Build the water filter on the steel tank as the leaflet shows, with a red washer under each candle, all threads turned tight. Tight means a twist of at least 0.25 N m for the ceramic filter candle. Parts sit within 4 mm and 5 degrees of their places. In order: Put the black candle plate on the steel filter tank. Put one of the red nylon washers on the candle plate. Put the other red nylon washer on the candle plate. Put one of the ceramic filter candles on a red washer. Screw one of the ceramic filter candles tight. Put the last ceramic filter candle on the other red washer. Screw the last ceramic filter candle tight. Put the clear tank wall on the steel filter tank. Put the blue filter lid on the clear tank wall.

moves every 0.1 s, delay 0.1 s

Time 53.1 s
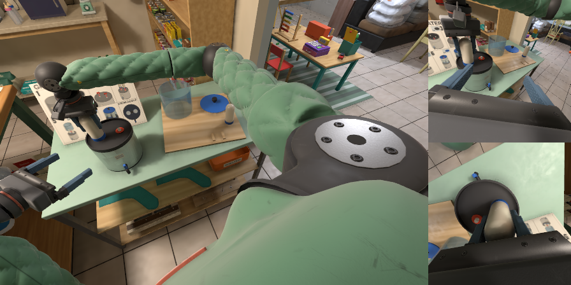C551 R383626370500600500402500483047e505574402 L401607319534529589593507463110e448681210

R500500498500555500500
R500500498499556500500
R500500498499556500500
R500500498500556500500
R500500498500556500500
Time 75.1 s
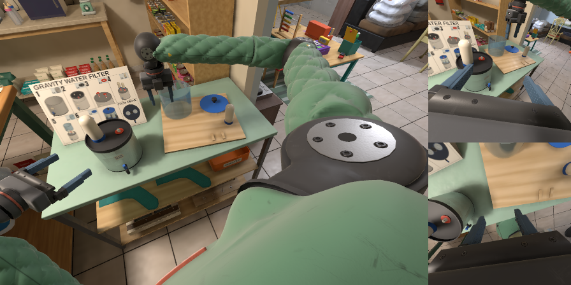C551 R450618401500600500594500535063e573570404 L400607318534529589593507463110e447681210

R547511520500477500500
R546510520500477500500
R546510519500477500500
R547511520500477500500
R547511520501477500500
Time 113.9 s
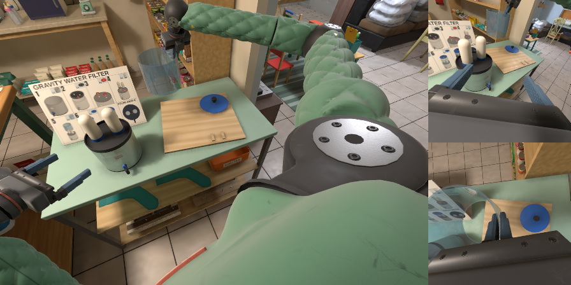C551 R453596457476588540585499553005e587559400 L400607318534529589593507463110e446681210

R468470461499493501500
R467473460499493501500e475497508
R467475460500493501500e473497508
R467475459500492501500e470497508
R466475459500492501500e467497508
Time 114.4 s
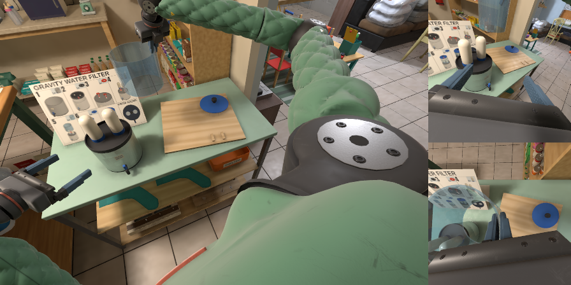C551 R436581437470588537577499564005e575557405 L400607318534529589593507463110e447681209

R465475459500492501500e465498507
R466476458499492501500e464497507 Le498499503
R466477459499493501500e463495506
R466478459499493501500e462497505
R466481458500492501500e460497503
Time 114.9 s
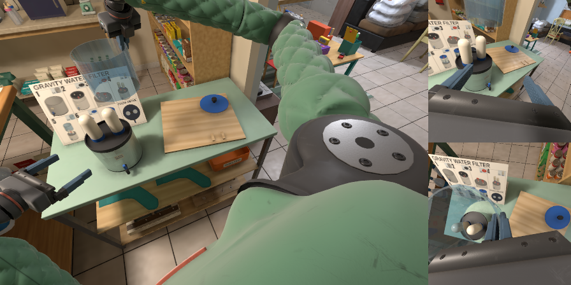C551 R417569415465588532567499575005e557554408 L400607318534530589593506463110e447681210

R466488457500492501500e461499502 Le499499503
R471502463499493501500
R477515471499495501500
R487519484499497501500
R497518493
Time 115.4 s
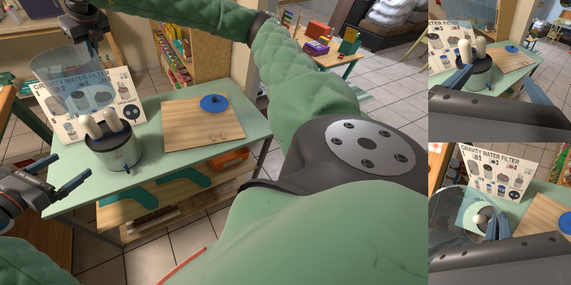C551 R401568396461588527556499583005e540554410 L401607318534529589593507463110e448681210

R501511498
R501504498500500500500
hold
R499497497499500501500
hold
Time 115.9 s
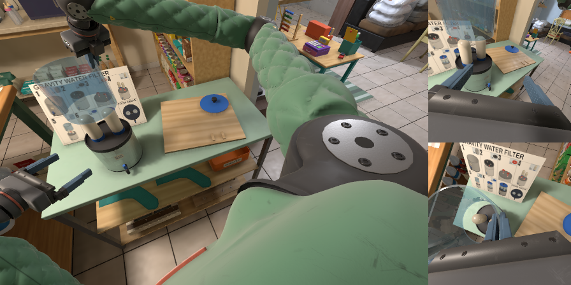C551 R400574394461588527556499583005e539557409 L401607318534529589593507463110e447681210

hold
hold
hold
hold
hold
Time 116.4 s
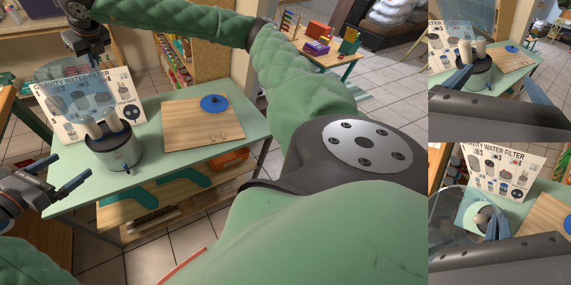C551 R400574394460588526556500583005e539557409 L401607318534529589593507463110e447681210

hold
R500506497499500500500
R501515497498500500500
R501525499498500501500
R501532500497500502500
R501536499497500502500e508518498
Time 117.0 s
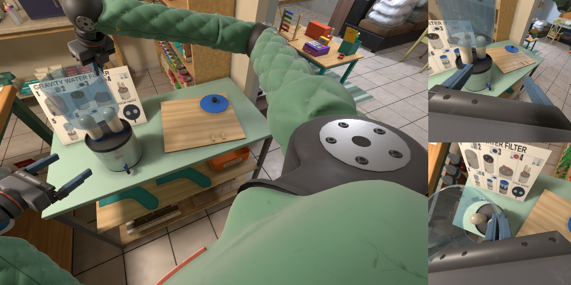C551 R400583395460588525556502583005e541561409 L401607318534529589593507463110e448681210

R502537499497500502500
R502535499498499502500
R501532498498499502500
R501525498498500502500
R501517499
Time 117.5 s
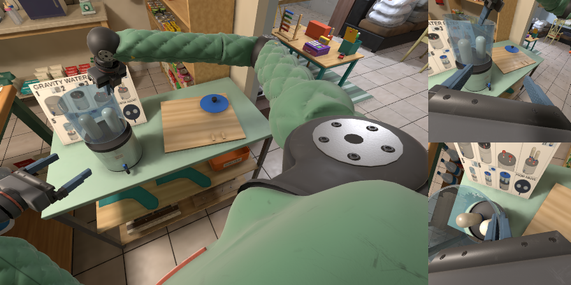C551 R401603395457588521555506583005e546570408 L401607318534529589593507463110e447681210

R500511498
R500507498
R501504499
R502500500
R502498500
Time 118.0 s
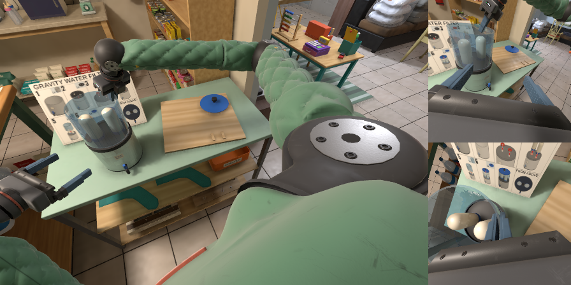C551 R401609395457588521555507583005e547573407 L401607318534529589593507463110e447681210

R501498499
R499500497501500499500
R498500495502500498500
R497500494503500498500
R497500494503500498500
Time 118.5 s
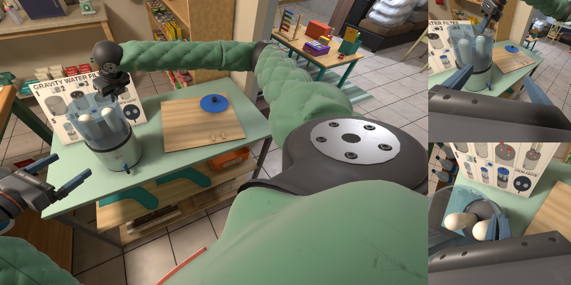C551 R401610395459588523555503583005e546573407 L401607318534529589593507463110e447681210

R498500495
hold
hold
R500498498500500500516
hold
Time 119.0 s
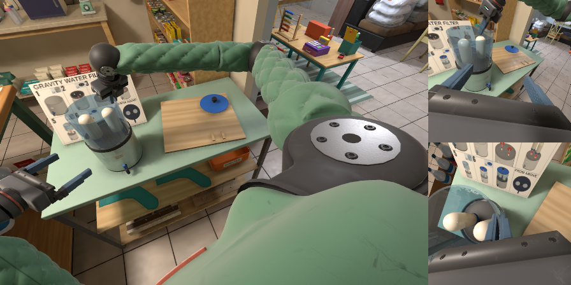C551 R400611394461588526555500583005e544573407 L401607318534529589593507463110e447681210

hold
hold
hold
hold
R500497499
R500490499e497495501
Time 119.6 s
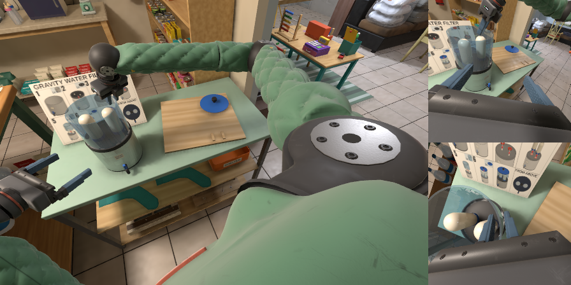C551 R400611394461588526555500583021e543573407 L401607318534529589593507463110e447681210

R500480498
R500466498
R503460499500500500503
R514470509500503500500
R527488519500506500505
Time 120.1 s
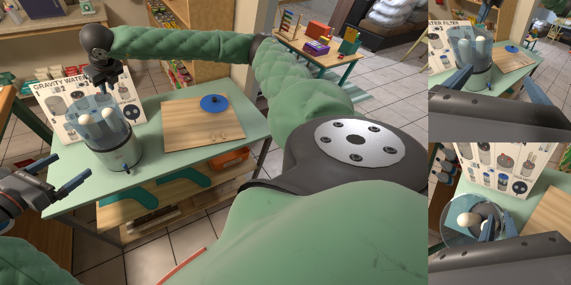C551 R401597395461588526556501583024e543568408 L401607318534529589593507463110e448681210

R536506526500508500500e534499498
R538518527500509500500e536503496
R539523528500509500500e536506494
R538523527501508500505e535505493
R539523528501509499500e536503493
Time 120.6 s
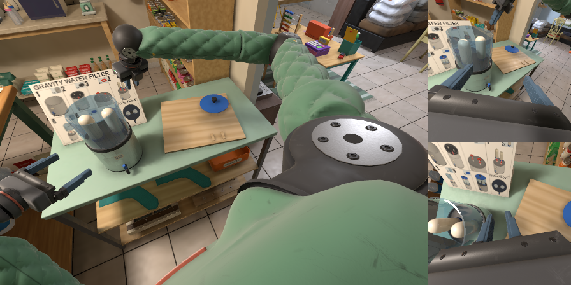C551 R420604410465588531568501573031e561567406 L401607318534529589593507463110e447681210

R539521527500509500500e533502492
R540522528500509500500e533502491
R539521527500508500505e529500491
R538522527500508500500
R539522528500509500500
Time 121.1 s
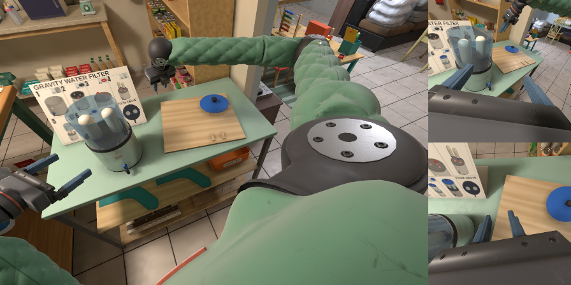C551 R442617426471588537579501561036e582567402 L400607318534529589593507463110e447681210

R539523527500509500500
R539522527501509500505
R538521527501508499500
R539522528500509499500
R539522527500509500500
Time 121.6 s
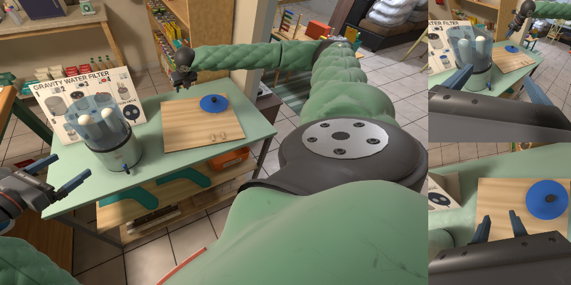C551 R463631442478588541588500547041e597567396 L400607318534529589593507463110e447681210

R539522526501508500504e515495493
R539521527501508500500
R539522528500509500503
R538522527500509500500
R538522527501509500500
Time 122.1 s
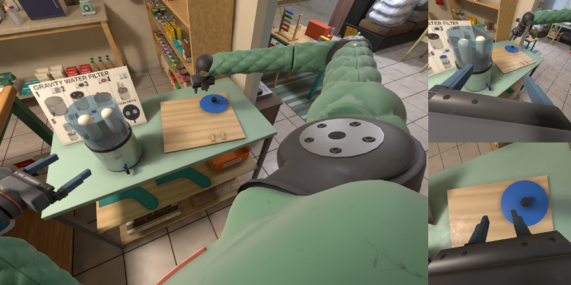C551 R484644458485588544595500532048e606564391 L400607318534529589593507463110e446681210

R536520524501508500500
R530519520500506500500
R519517512500504500500
R509515505500502500503
R502510501
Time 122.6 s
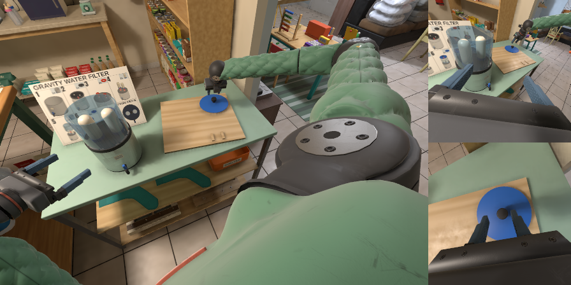C551 R499656469490588546598501521048e610565388 L400607318534529589593507463110e446681210

R500504499
R500500498
hold
hold
hold
R500507500
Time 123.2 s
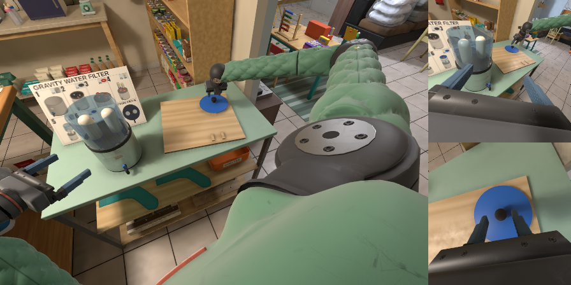C551 R499658470490588546598501521051e610566389 L400607318534529589593507463110e446681210

R499516502501501499500
R499521504
R499522505
R500518503e487508506
R500510501e491505504
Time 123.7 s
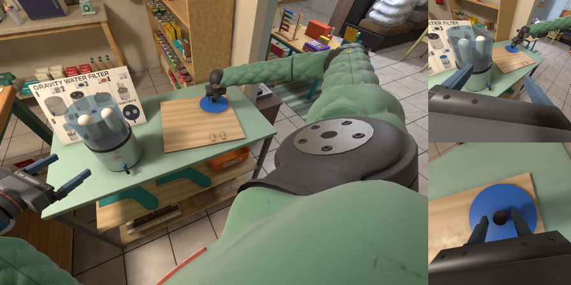C551 R499668472491588546598500520051e607570390 L400607318534529589593507463110e446681210

R500503500
hold
R500499499
R500499499500500500460
R500499499500500500460
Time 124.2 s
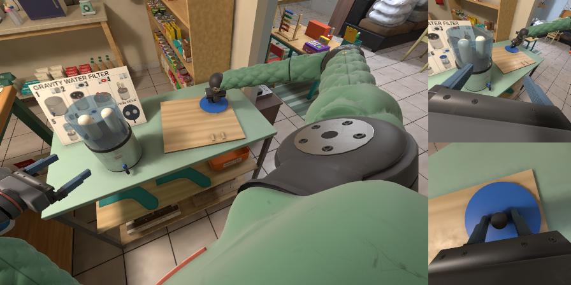C551 R499671473491588546598500520051e605571391 L400607318534529589593507463110e446681210

R500499499500500500460
hold
R500500499500500500468
hold
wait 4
R500490499
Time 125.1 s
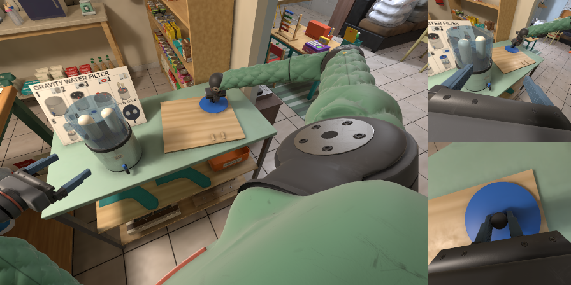C551 R499671473491588546598500520031e605571391 L400607318534529589593507463110e446681210

R500479498
R498464497
R495454494501499500500
R489450489501497500500
R482451483500496500500
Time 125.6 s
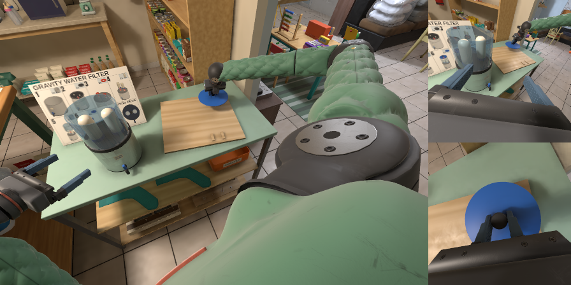C551 R498656471490588547598500521031e608566389 L400607318534529589593507463110e446681210

R475453479500495500500
R471458475500495500500
R468463472500494500500e489497507
R465465470500493500500
R464468469500493500500
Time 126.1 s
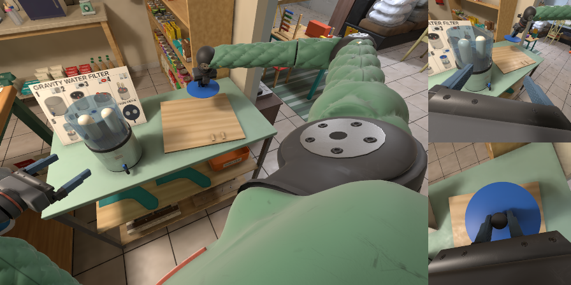C551 R483633458486588545595500531031e608562390 L400607318534529589593507463110e446681210

R464471468500493500500
R462471466500492500500
R463472468500492500500
R462473467500492500500e475503512
R463472467500493500500e474502512
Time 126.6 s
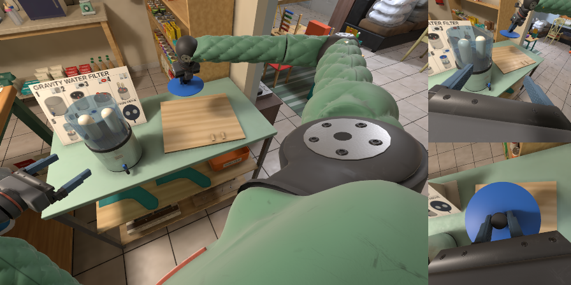C551 R463619441480588543590499544031e599564395 L400607318534529589593507463110e446681210

R463472466500493500500e472503512
R462472466500492501500e469503512
R462472467500492500500e468504512
R464472468500493500500e464501512
R463472466500493500500
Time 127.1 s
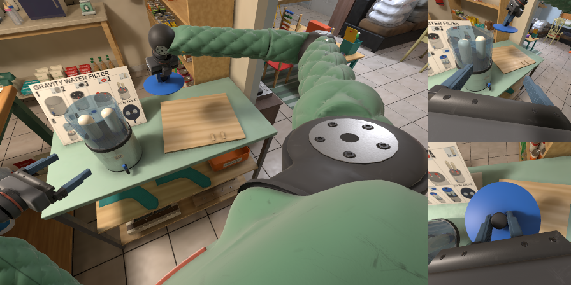C551 R443605424474588539582499557031e584564401 L400607318534529589593507463110e447681210

R463472466500492500500
R463472467500492500500
R463473467500493501500
R462472467500493501500e459495508
R463472466500492500500
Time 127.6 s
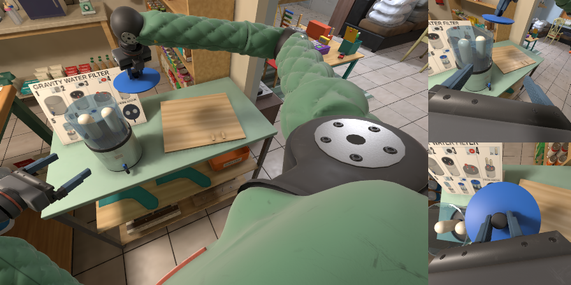C551 R422590406468588535574500568031e564563406 L400606318534529589593507463110e447681210

R463473466500492500500
R463474466500493500500
R461476465500492500500
R461482464500492500500
R461494465500492501500e456501498
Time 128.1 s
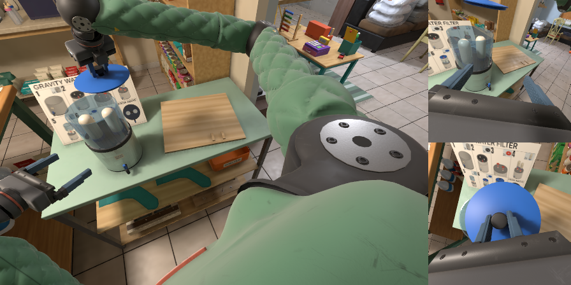C551 R402578388464588530563500578031e540560409 L401607318534529589593507463110e447681210

R465508468500493501500e461505496
R477524477500495500500
R489534488500497500500
R497532495
R500521497
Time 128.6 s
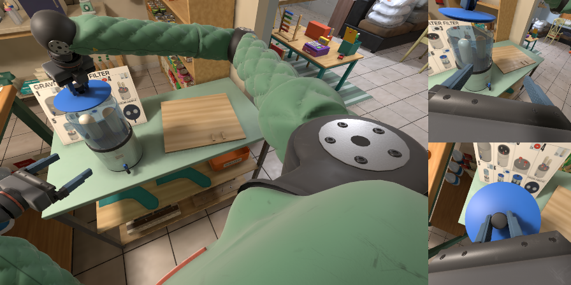C551 R389589377461588526555500583031e525564408 L401607319534529589593506463110e448681210

R501510498
R500504498
hold
R500499498
hold
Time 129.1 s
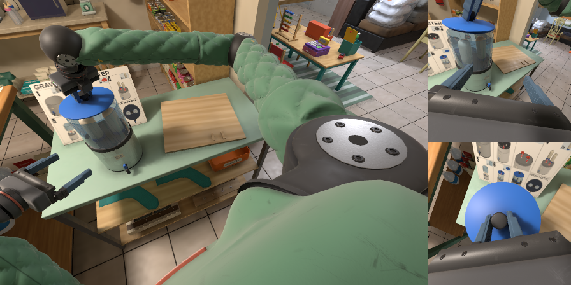C551 R389594377461588526555500583031e525568407 L401607318534529589593507463110e448681210

hold
hold
hold
R500502498
R500506498
R500509498
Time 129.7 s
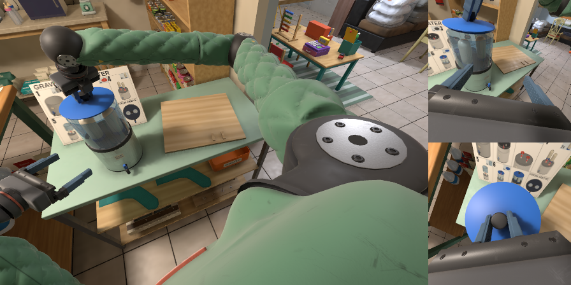C551 R389595377461588526555500583031e525568407 L401607318534529589593507463110e448681210

R501508498
R501507498
R501507498500500501500
hold
hold
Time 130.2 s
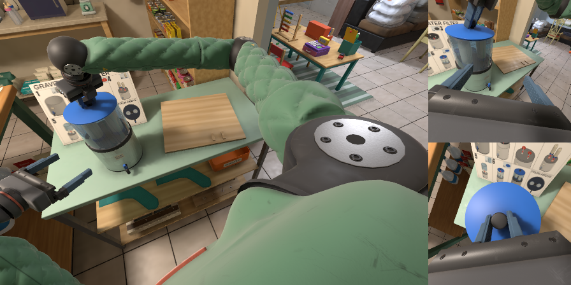C551 R389600377460588526555500583031e526571407 L401607318534529589593507463110e448681210

R500498498
hold
R500499498501500500517
hold
R500498498500500500500
hold
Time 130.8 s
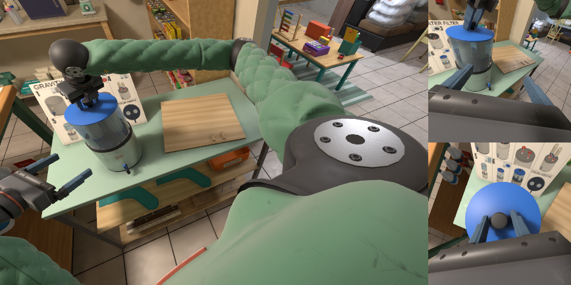C551 R389601377460588527555500583048e526571407 L401607318534529589593507463110e448681210

R501497498
R503490496
R507481494500500500505
R513470490e502486502
R518462487500500500518e505482503
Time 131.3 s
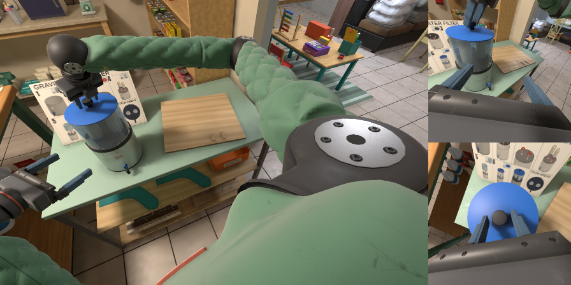C551 R391597375460588526555500583052e527570407 L401607318534529589593507463110e448681210

R523462482e509485503
R526468480500500499509e511487503
R522478484
R515485489
R507492493
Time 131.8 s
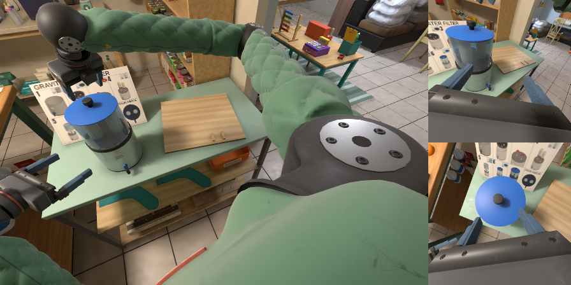C551 R402580368460588526555500583080e532561409 L401607319534529589593507463110e447681210

R501497497500500500500
hold
hold
hold
hold
